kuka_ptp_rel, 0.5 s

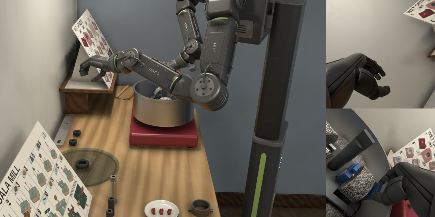R joints 80 15 -140 123 4 -81 112, 361 -47 183, 21 -14 -97, 88 46 12, 7, tips 14 26 104, 13 54 105, 6 38 53, -9 36 47, -18 35 43. L joints -14 39 0 121 3 -34 36, 501 311 303, 57 0 -82, -82 0 -57, 22, tips 12 -22 104, 18 -57 106, 3 -57 106, -11 -58 102, -23 -59 92. Torso joints 923. Base. Camera -246 1483 795, 34 -85 -40, -92 -39 5

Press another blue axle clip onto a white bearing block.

R: PTP_REL {A1 3.50, A2 -4.45, A3 -3.45, A4 -1.32, A5 3.74, A6 2.30, A7 4.77}
R: GRIP(0.0)
R: SET_thumb({thumb_x -1.4, thumb_y -1.0, thumb_z -0.8})
L: PTP_REL {A1 0.06, A2 0.10, A3 0.02, A4 0.11, A5 0.10, A6 -0.15, A7 0.02}
SET_torso({t1 -0.9})
